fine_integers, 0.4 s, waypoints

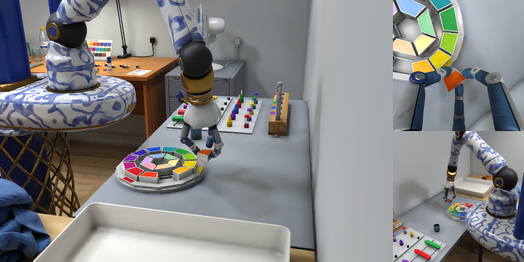R 503 -128 858, 3 30 -95, 93 33 13, 29, tips 0 -24 147, 15 9 145, -21 14 146. Base. Camera 716 -1038 1253, -24 91 -35, 97 25 -1
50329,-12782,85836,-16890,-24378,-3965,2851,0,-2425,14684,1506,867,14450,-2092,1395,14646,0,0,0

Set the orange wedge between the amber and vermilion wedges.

45339,-17476,85883,-23769,-18973,-4987,1358,0,-1919,14524,1486,862,14448,-1584,787,14424,1,6,-1
